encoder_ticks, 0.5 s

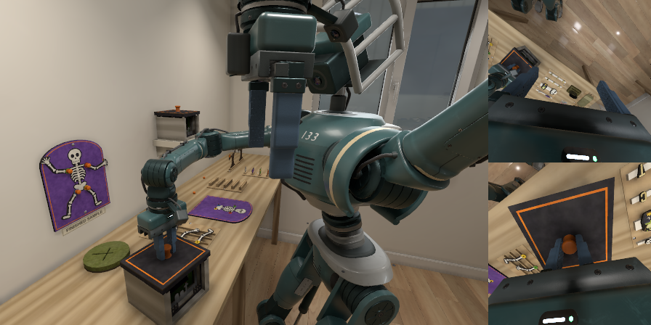R joints 84 2 -89 75 84 -90 113, 468 57 143, 0 -1 -100, 65 76 0, 24. L joints 13 136 16 107 143 -100 23, 292 337 474, 0 0 -100, 0 100 0, 110. Torso joints 434. Base. Camera 354 595 537, -14 -95 -29, -99 14 3
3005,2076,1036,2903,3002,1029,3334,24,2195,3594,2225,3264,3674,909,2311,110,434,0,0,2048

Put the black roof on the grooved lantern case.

3005,2076,1036,2903,3002,1028,3334,56,2195,3594,2225,3265,3674,909,2311,110,434,0,0,2048
